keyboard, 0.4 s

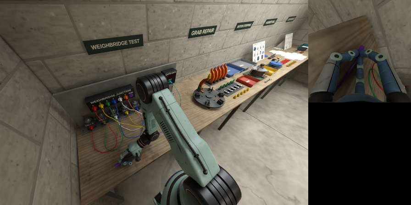R -200 689 204, -74 43 -51, -67 -45 58, 5, tips 0 -11 146, 8 4 145, -9 7 146. Base. Camera 1567, 0 69 72, 100 0 0

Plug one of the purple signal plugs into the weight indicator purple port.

> d1 r25 x5
